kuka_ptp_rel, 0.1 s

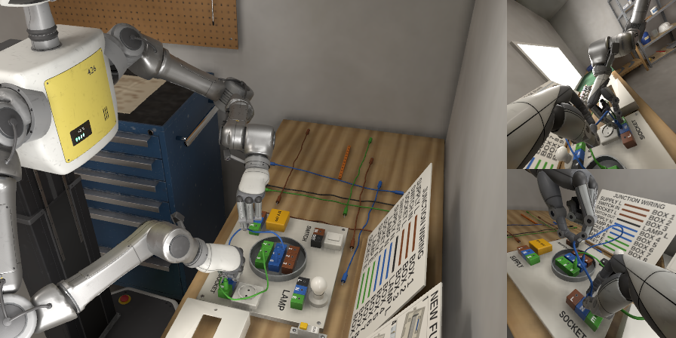R joints 23 43 -53 123 27 -56 55, 518 -82 59, -10 34 -93, 93 38 4, 0, tips 17 41 134, 18 61 136, 7 48 68, -11 46 60. L joints 38 42 -52 120 64 -44 -8, 536 -5 143, 8 -34 -94, -21 92 -35, 0, tips 19 -46 123, 19 -59 125, 7 -48 68, -11 -46 60. Torso joints 794. Base. Camera 912 -895 966, -30 77 -56, 94 35 -3

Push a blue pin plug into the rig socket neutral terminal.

R: PTP_REL {A1 -0.27, A2 -0.11, A3 -0.09, A4 -0.44, A5 -0.17, A6 0.46, A7 -0.24}
L: PTP_REL {A1 0.03, A2 -0.02, A3 -0.01, A4 -0.07, A5 0.05, A6 0.01, A7 -0.04}
